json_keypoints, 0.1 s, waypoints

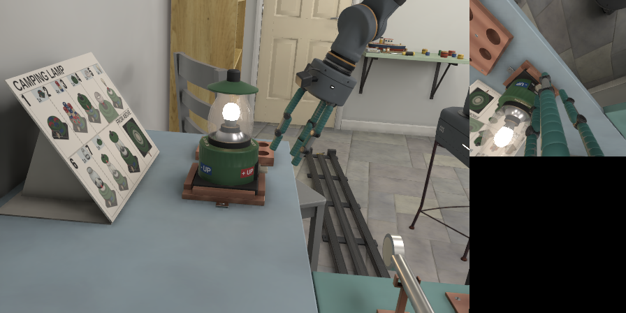R 504 55 93, 38 -1 -92, -92 0 -38, 53. Camera 590 985 406, 3 -94 -34, -100 -6 7
{"arm": {"points": [458.3, 56.0, 203.7, 537.9, 55.5, 106.7, 470.2, 55.3, 78.8]}}

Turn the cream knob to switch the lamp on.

{"arm": {"points": [451.2, 55.3, 214.5, 530.9, 54.9, 117.4, 462.2, 54.6, 89.3]}}
